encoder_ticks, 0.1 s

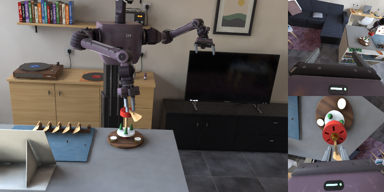R joints 98 22 -106 74 -67 -1 133, 630 -95 207, 29 5 -96, -19 98 0, 26. L joints 104 139 -72 109 -75 41 -122, 274 552 420, 79 -30 -53, -32 -95 5, 110. Torso joints 893. Base. Camera 2029 -567 855, -87 34 -36, 34 94 5
3162,2295,842,2896,1289,2036,3561,26,3230,3631,1230,3287,1191,2516,659,110,893,0,0,2048

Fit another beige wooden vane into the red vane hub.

3163,2296,843,2897,1288,2037,3561,26,3230,3631,1230,3287,1191,2516,659,110,893,0,0,2048
